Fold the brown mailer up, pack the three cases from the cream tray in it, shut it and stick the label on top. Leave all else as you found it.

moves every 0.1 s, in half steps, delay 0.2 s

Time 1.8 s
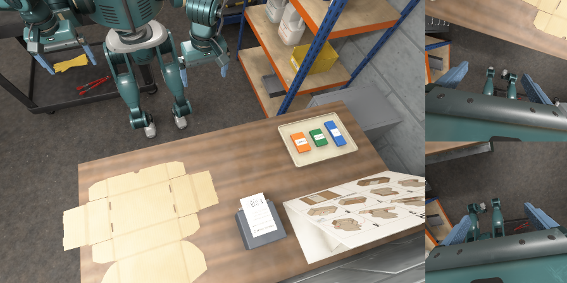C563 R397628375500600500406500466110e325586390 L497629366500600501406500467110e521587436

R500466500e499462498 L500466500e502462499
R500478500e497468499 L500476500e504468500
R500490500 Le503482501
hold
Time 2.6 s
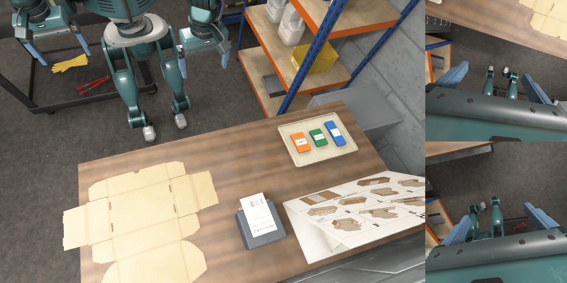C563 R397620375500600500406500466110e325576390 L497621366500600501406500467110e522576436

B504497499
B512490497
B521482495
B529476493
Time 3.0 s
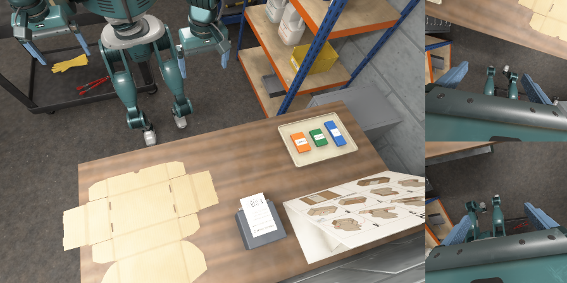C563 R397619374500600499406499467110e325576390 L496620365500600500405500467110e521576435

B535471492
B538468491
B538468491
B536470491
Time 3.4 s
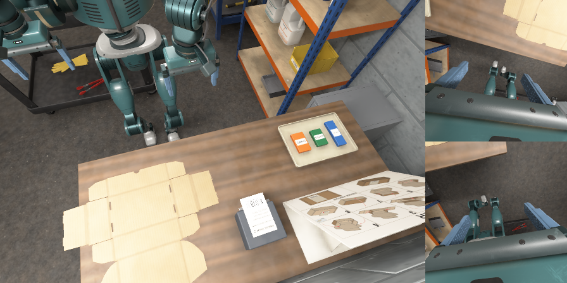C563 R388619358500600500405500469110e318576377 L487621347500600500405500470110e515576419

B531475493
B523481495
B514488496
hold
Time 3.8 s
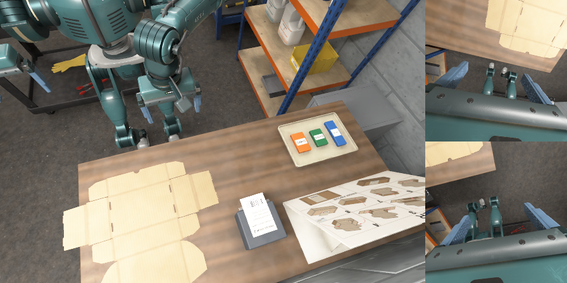C563 R378620340500600500404500471110e308576361 L477621327500600501404500472110e506576397

hold
hold
hold
hold
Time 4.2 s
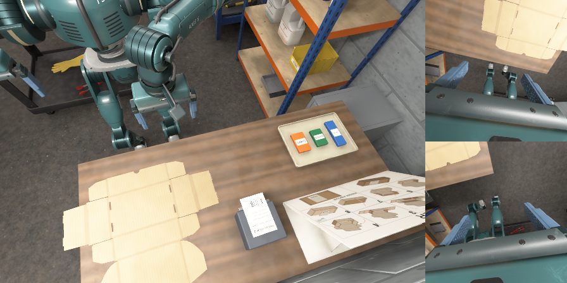C563 R377619338500600500404500472110e305576357 L475621324500600501404500472110e504576392

hold
hold
R500502500 L500502500
R500512500e500512500 L500512500e500512500
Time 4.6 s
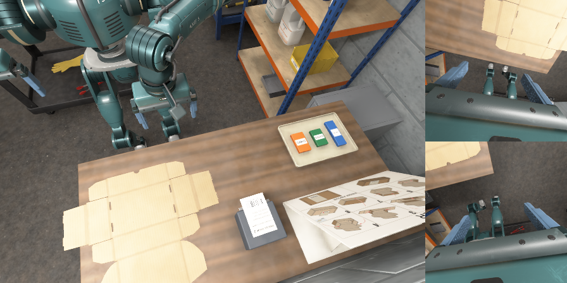C563 R377619338500600500404500472110e305576357 L475621324500600501404500472110e504576392

R500524500e500526500 L500526500e500526500
R500532500e500532500 L500532500e500532500
R500526500e500526500 L500526500e500526500
R500512500e500514500 Le500514500
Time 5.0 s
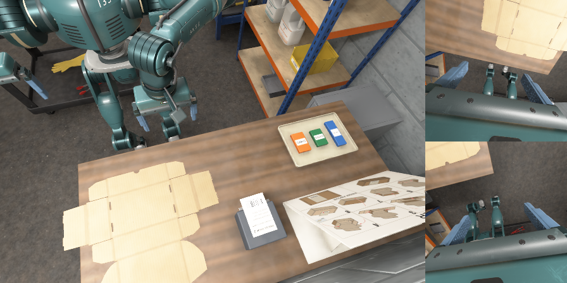C563 R377624338500600500404500472110e305580357 L475625324500600501404500472110e504580392

hold
R500500500
hold
hold
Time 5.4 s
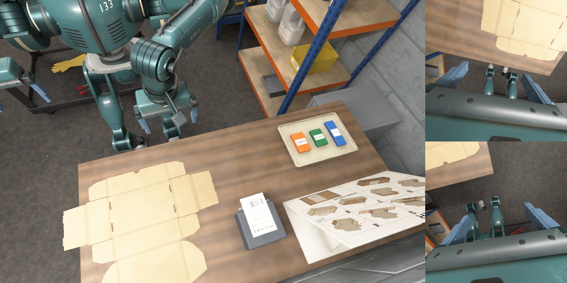C563 R377626338500600500404500472110e305582357 L475627324500600501404500472110e504582392

R512528456495500498486 L511528477495500498486
R527554414488500497473 L520554455488500497473
R534568395485500496500e531520467 L526568443485500496500
R532566396484500494470e534518470 L527566445485500496469
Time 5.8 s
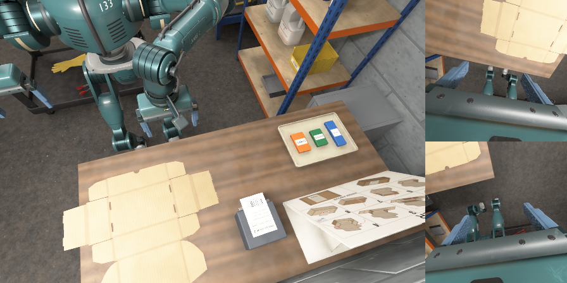C563 R378630332501600497404500472103e306583356 L477630321501600498404500472104e504583392

R530564397484500494500 L524562448484500494500
R531564398484500494475 L523562447484500494474
R532566396484500494500 L525564446485498496500e494528483
R532564396484500494479 L525564446485500496478
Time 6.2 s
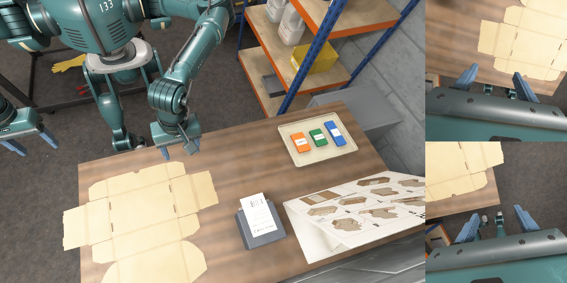C563 R386646307504599485404500472063e316589347 L483646308505599485404500472063e504593387

R532562396482500495500 L524560448485500496500
R533562398482500495481e555532471 L524562448485500496481
R533564398484500494500 L525564446484500494500
R532562396484500494481 L525562446484500494481
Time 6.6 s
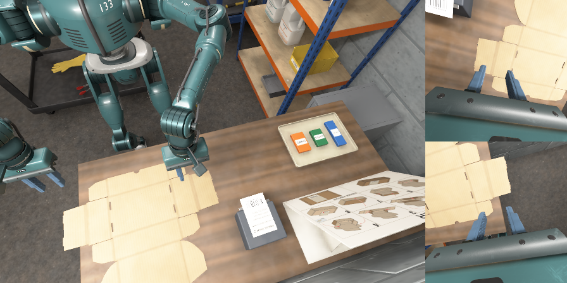C563 R392658288507597476404500472037e324595341 L488659298507597476404500472037e503598384

R532564396482500495500 L523562447485500496500
R533560398482498495481 L524560448485500496481
R532556405484498494500 L523556451485498496500
R528548415487500495500 L519550457488498497500
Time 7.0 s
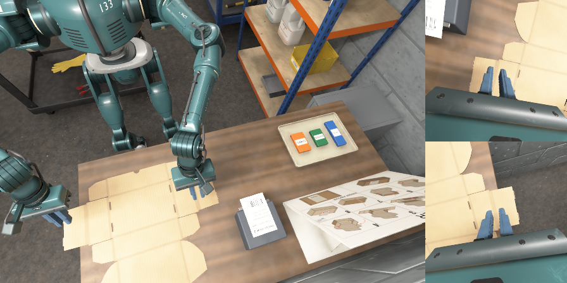C563 R399672266510593466404500472009e338605336 L493672286510593466404500472009e499608379

R521536437489500496500 L513538467489500496500
R511518468493500499500 L507518483
hold
hold
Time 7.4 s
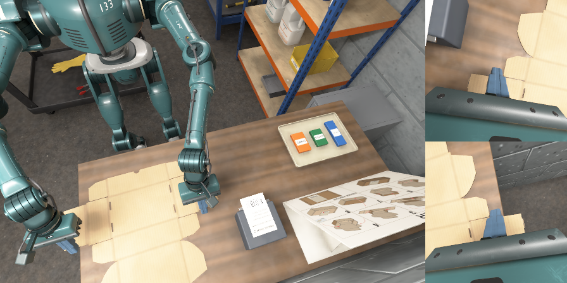C563 R404682251512590459404500471000e355618335 L497682278513590458404500471000e493618375

L500500500
R501514497 L501512497
R502540495499500498500 L502536495
R504556494 L501548493
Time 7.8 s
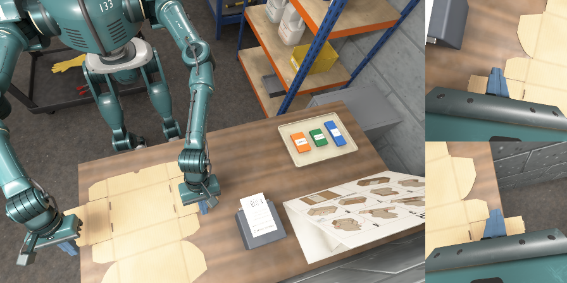C563 R404683250512590458404500471000e357619335 L497683278513590458404500471000e492619375

R501550497 L500544496
R500534500 L502530499
R500524500 L500520500
R499516498 L500514500
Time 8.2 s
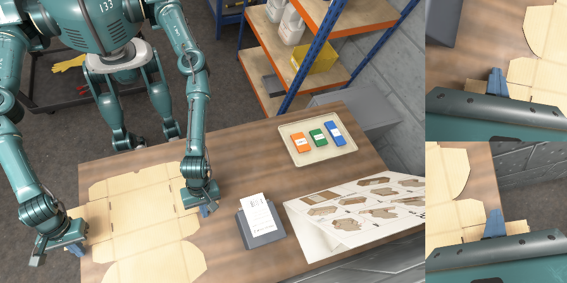C563 R404693249513590458404500471000e361625336 L497691277513590458404500471000e489624373

R499514498 L500512500
hold
hold
R498508505 L497508508e514488502
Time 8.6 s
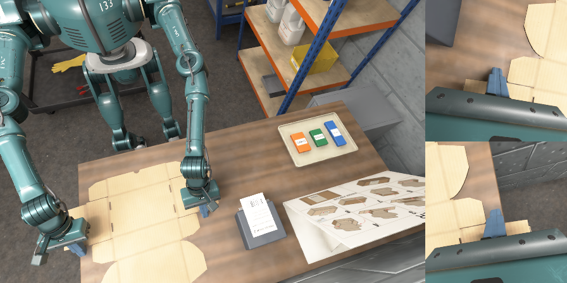C563 R404694250513590458404500471000e362627336 L497692277513589457404500472000e488626373

R494506516 L494504516
R492504529 L492504529
R489506537 L489504537
R486506545503502501500 L489504541
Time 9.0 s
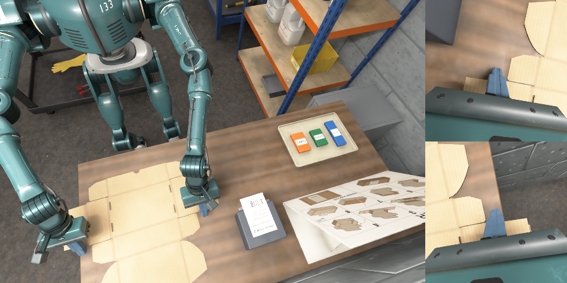C563 R403694252513589457404500471000e355624335 L496692279513590457404500471000e493622375

R484506550503502501500e446466499 L486504545
R483508557 L486504553
R479508563 L484504559
R480510565 L482504560
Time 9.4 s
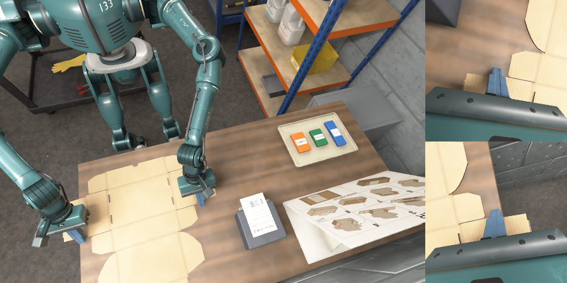C563 R401693260513589456404500472000e346619334 L494692288513590458404500471000e500617379

R479510568 L480504565503502501500
R478510573506502504500 L481504567e529472528
R478512573 L481504567e523474524
R478512570 L481504562e524482526
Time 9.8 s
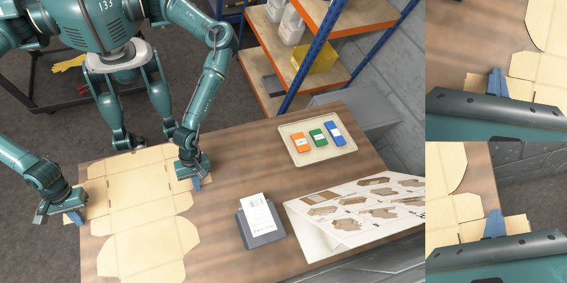C563 R397693273514589456404501472000e335613336 L490692301513589456404500472000e509612386

R478514569 L482504560e523492524
R479514563 L485504556e527504529
R481514558 L487504551e527514529
R484514550 L489504541
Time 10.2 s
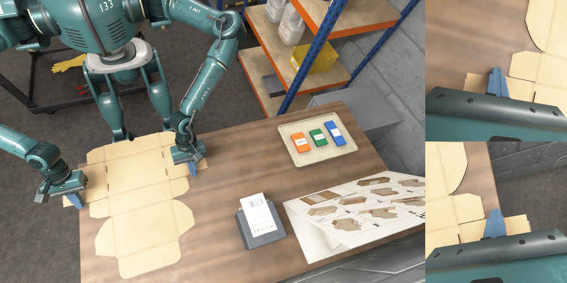C563 R393693288513588455404501472000e324610338 L486692315512589457404500472000e516608394

R486514545 L489504532503502501500
R491514531 L494504520
R494514516
hold
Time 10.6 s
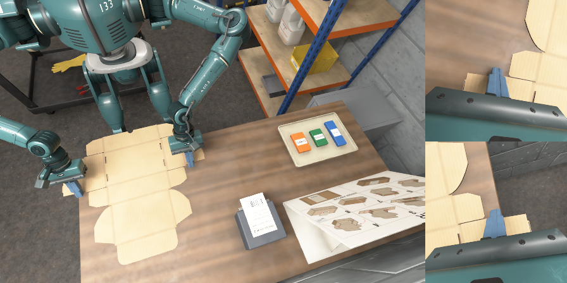C563 R391693295514588455404501472000e321609340 L484692321512589457404500473000e519609397

hold
R502476490512508497500 L492476502499500498510
R508442474521514488500 L480452505497500499500
R514442469528524475500 L458454505490500498500
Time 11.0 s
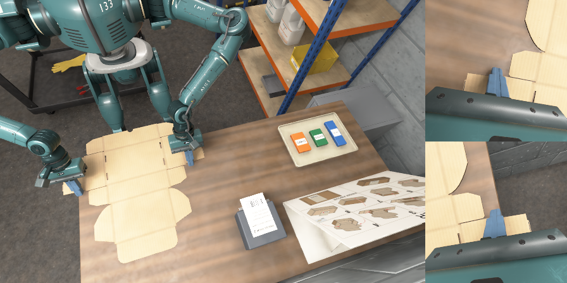C563 R391693295513589457404501473000e320609340 L484692322512590457404500473000e519609398

R509478482538534468500 L438482510487500495510
R507500488541538465500e494520501 L428496512487500495500e473500467
R508504489542538462500e494526501 L426496513485500496508e473500467
R511502490542538462500 L429496514485500496500e470506466
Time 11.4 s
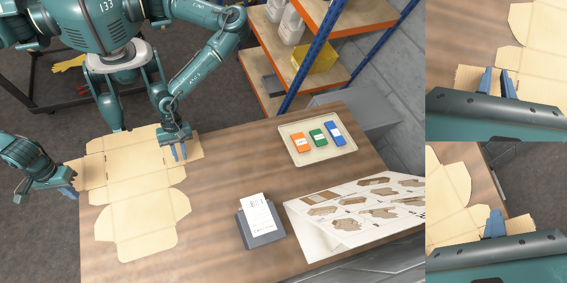C563 R393685290525594478403526501000e319609340 L471685325514585450404500473018e517606395

R511502490542538462500 L427498515485500496508e460512459
R509502491540538463500 L429498514485500496500e455512457
R508502489541538465500 L429498514485500496508
R507500488543538464500 L427498515485500496500
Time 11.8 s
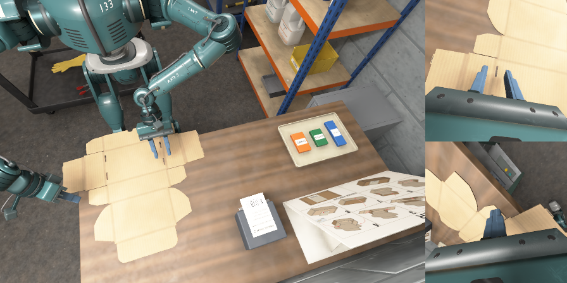C563 R395685288547588497419544539000e318617340 L456684328517578440404500473034e509608386

R509500487542538462500 L427498515485500496508
R508498485542538462500 L427498515485500496500e435516458
R508498485542538462500 L428498517485500496505
R508498485541536465500 L435502518488500497500
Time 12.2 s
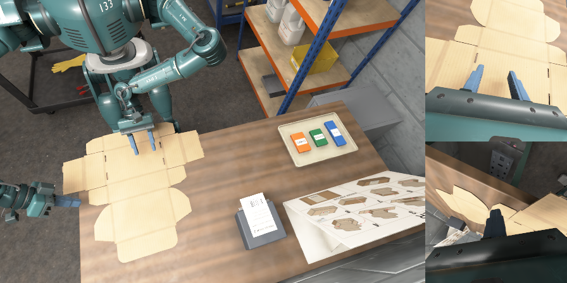C563 R396685285567574505445545570000e317624341 L442684331519571433404500473050e500611379

R507498483541538465500 L442506517490500498500
R507498483540538463500 L454512515495500498500
R504500480542538462500 L461516516e455518486
R503498479543538464500 L468520517e459516489
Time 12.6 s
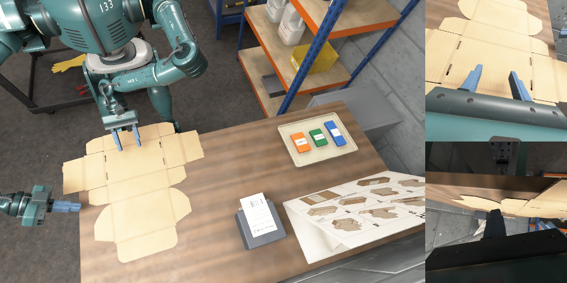C563 R398685282587549502483526595000e317635343 L427685335521565427404500473055e484617371

R504498480539536466500 L473520518
R500500487525524479500 L483512510
R500500496
hold
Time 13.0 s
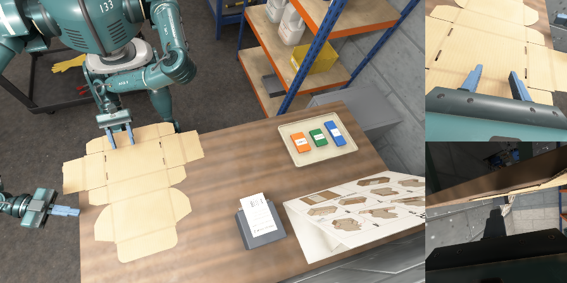C563 R399684278595530490510502600000e316642346 L422688338521565427404500473055e478620369

L500500500
hold
hold
L500510496
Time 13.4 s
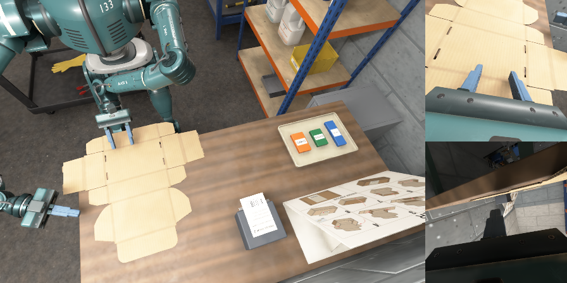C563 R399684278595529489511500599000e315642346 L421688338521565427404500473055e477620369

L499518494
L499520494
L500518496
L502518499500498500500
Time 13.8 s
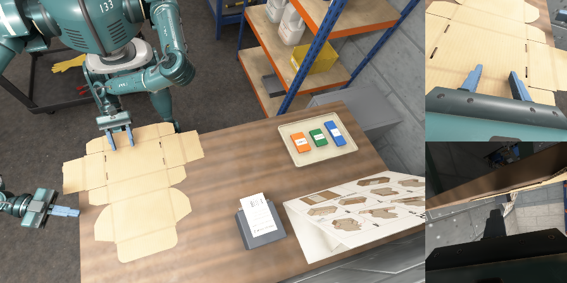C563 R399684278595529489511500599000e315642346 L421691337521564426404500473055e477622369

R507502501500496500500 L502520499
R537502509500482500500e544498481
R570500515500470500500e583498469
R582500518498464501500e610502467
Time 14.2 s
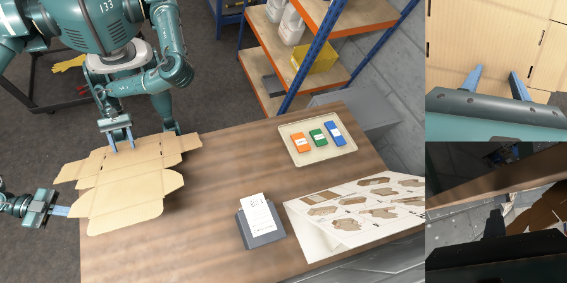C563 R400684278595529492509500600000e316643346 L421693336522564426404500472055e476624369

R575504517498464501500e628502476
R551502513500476500500 L501496497
R523500507500490500500 L503484496
L506472480505500502500
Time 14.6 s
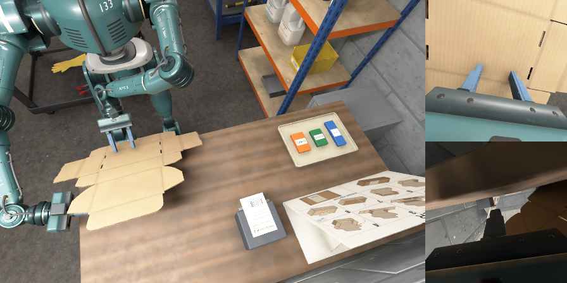C563 R417685282594529518482500598000e343643339 L421693337521564427404500472055e476624369

R499500498 L511470455515500504500e529466506
L518474440518500505500e528464507
L518482440518502505500e525474510
L513496454512502503500e516490506
